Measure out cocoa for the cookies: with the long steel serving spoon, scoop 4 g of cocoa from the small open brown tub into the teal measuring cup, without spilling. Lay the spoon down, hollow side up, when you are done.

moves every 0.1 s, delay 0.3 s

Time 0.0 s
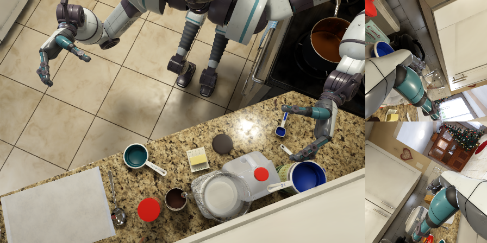C577 R404706341558486420419490443119t521486652i530630654m506630655e398826441 L581690284403484480481490598119t521514652i530370654m506370654e673674421

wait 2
Ri501500500m501500500
Ri503500500m502500500
R500500500m503500500 L500500500
Ri502501500
hold
Ri501500500
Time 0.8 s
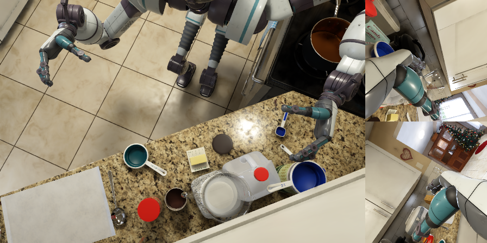C577 R404706341558486420419490443119t521486652i531629654m507630655e398826441 L581690284403484480481490598119t521514652i530370654m506370654e673674421

hold
Ri500497501
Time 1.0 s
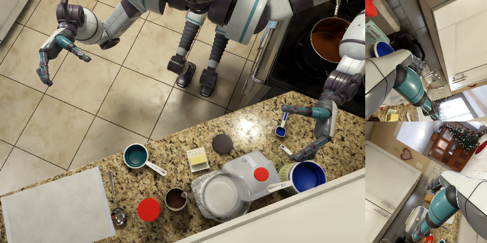C577 R404706341558486420419490443119t521486652i533630653m509630655e398826441 L581690284403484480481490598119t521514652i530370654m506370654e673674421

R501501496501500500500t500503501i500494501m500496500
R502503491502500501500t500507501i500491501m500493500
R505507481504500503500t500510501i500490500m500490500
R508510470506501504500t500510501i500490500m500490500
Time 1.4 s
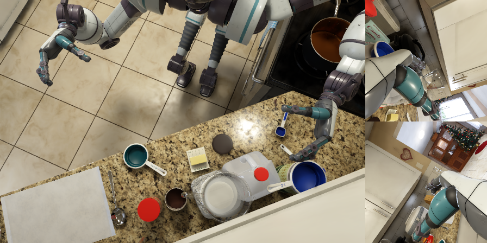C577 R404706341558486420419490443119t521486652i534628654m509630655e398826441 L581690284403484480481490598119t521514652i530370654m506370654e673674421

R512513459509501505500t500510500i500490500m500489500
R514516450511501506500t500510500i500490500m500489500e486484472
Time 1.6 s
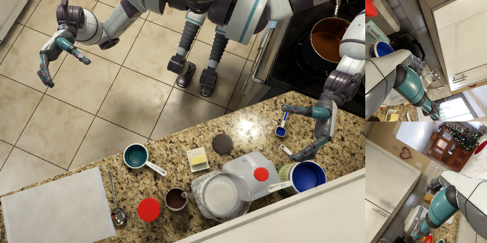C577 R405707339558488420419490443111t521492653i533621655m509625654e397825440 L581690284403484480481490598119t521514652i530370654m506370654e673674421

R515518446512501507500t500510500i500490500m500489500e487482466
R516519444512501507500t500510500i500490500m500489500e489481463
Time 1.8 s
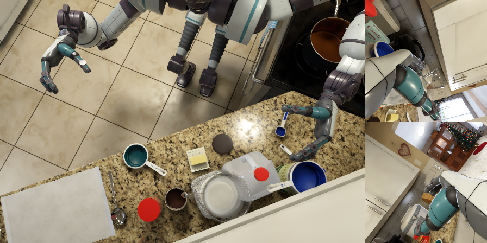C577 R407709332558493419419490443098t521498654i533614655m509618654e395823438 L581690284403484480481490598119t521514652i530370654m506370654e673674421

R516519444512502507500t500511500i500489500m500489500e490480462
R516519444512502507500t500510500i500489500m500489500e494479459
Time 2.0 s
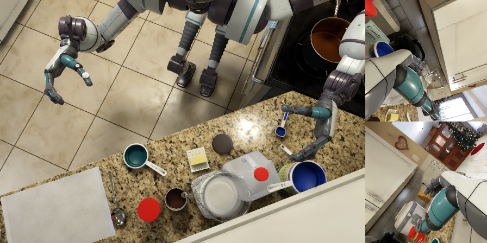C577 R410713321558502419419491442084t522505653i533608655m509611654e392820433 L580690284403484480481490598119t521514652i530370654m506370654e673674421

R516519444512502507500t500509500i500489500m500489500e497479457
R516518443512501507500t500509500i500489500m500489500e500479456
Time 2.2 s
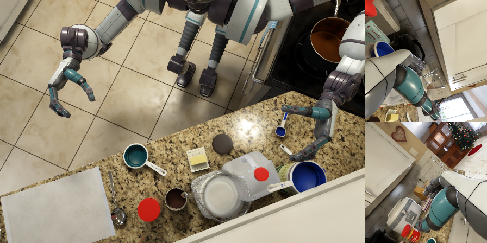C577 R413717310557512419419492442071t522511654i533601655m509604655e390816426 L580690284403484480481490598119t521514652i530370654m506370654e673674421

R516518443512501507500t500509500i500489500m500490500e503478454
R516518443512501508500t500510500i500494500m500490500e506478454
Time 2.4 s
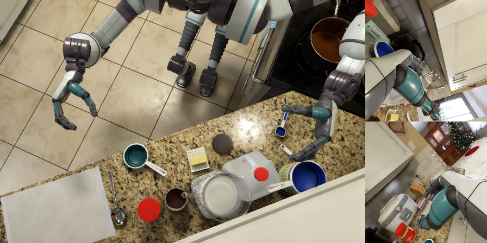C577 R416722299555521419419493442058t521517654i533594655m509597655e388813418 L580690284403484480481490598119t521514652i530370654m506370654e673674421

R517519443512502508500t500510500i500495500m500495500e509478454
R517519443512502507500t500505500i500498500m500499500e512477454
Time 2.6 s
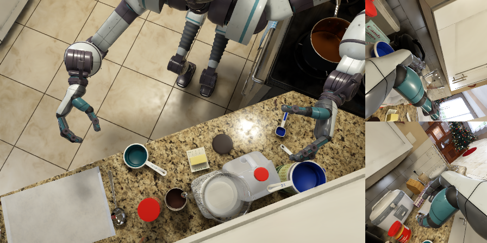C577 R419726287554530421419494442045t521522654i533587655m509590655e388809409 L581690284403484480481490598119t521514652i530370654m506370654e673674421

R517519443512502507500t500505499i500495499m500496499e514476454
R517518443512502507500t500501500i500499500m500498500e516475455
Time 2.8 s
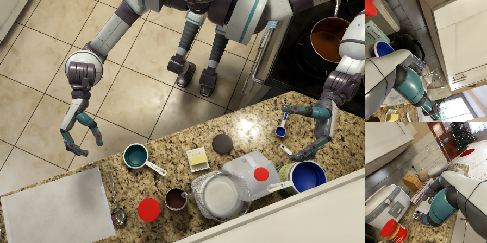C577 R422730276552539424419495442034t522528654i533583655m509584655e389804400 L580690284403484480481490598119t521514652i530370654m506370654e673674421

R517518443512501508500t500501500i500499500m500499500e519474455
R517518443512501508500t500508498i500497499m500497499e518470457
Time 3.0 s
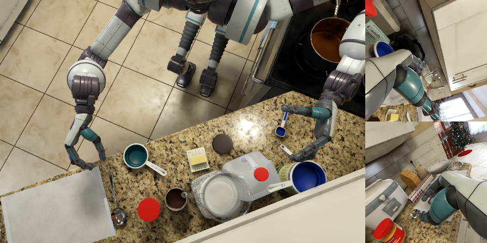C577 R425734264549548427418496443029t522532654i533581655m509583655e391800391 L581690284403484480481490598119t521514652i530370654m506370654e673674421

R518519442512501507500t500502500i500501500m500499500e509459461
R518519442512502507500e502447465
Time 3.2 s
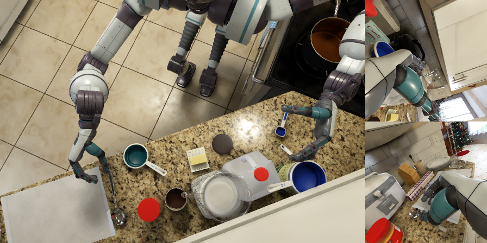C577 R428738253546556431418497443026t522533653i533579655m509581654e394795382 L580690284403484480481490598119t521514652i530370654m506370654e673674421

R517519442511502507500e503440466
R517519443511502507500e511439464
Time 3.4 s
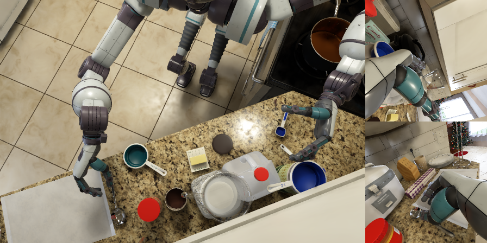C577 R431743242542565436418498443021t522537652i533578654m509580654e398789374 L581690284403484480481490598119t521514652i530370654m506370654e673674421

R516520446511501507500e521447464
R515521450511501507500e531458465
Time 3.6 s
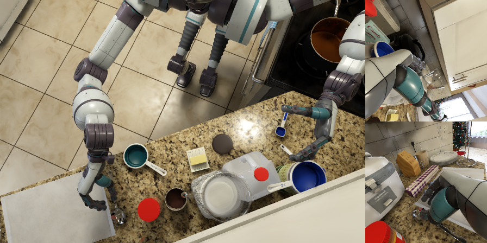C577 R434747230538572442417499444024t521536653i533580655m509580654e398779366 L581690284403484480481490598119t521514652i530370654m506370654e673674421

R513523459509501506500e529463471
R510525468508501505500e523465478
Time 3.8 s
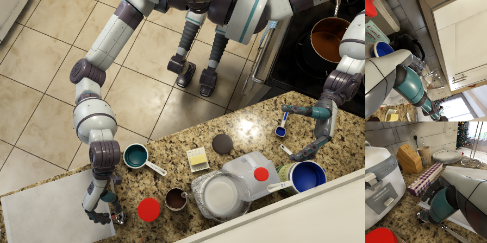C577 R437751219534578448417499444024t521535653i533580655m509580654e400767359 L581690284403484480481490598119t521514652i530370654m506370654e673674421

R506524479506501504500e515471486
R504523487504501503500e510480491
